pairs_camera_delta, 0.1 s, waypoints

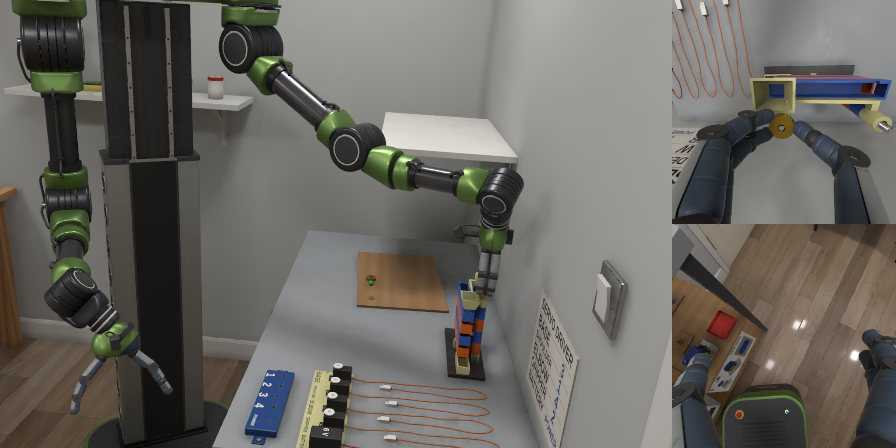R -420 347 1206, 16 98 -14, -90 9 -42, 126, tips 0 -88 137, 12 87 139, -12 87 139. L 328 136 1348, -8 97 24, 23 -22 95, 20, tips 0 18 145, 12 -19 146, -12 -19 146. Base. Camera 1556, 5 -94 -33

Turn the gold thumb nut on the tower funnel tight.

R: position x=+0 y=+0 z=+0 rotation rx=-0.7 ry=-0.2 rz=-0.5 thumb thumb_x=+0 thumb_y=+0 thumb_z=+0 index index_x=+0 index_y=+1 index_z=+0 middle middle_x=+0 middle_y=+0 middle_z=-1 | L: position x=+2 y=+0 z=-1 rotation rx=-2.2 ry=+36.5 rz=+12.3 grip=-17 thumb thumb_x=+0 thumb_y=-12 thumb_z=-5 index index_x=+0 index_y=+10 index_z=-3 middle middle_x=+0 middle_y=+12 middle_z=-4 | base forward=+0 left=+0 turn_left=+0.0
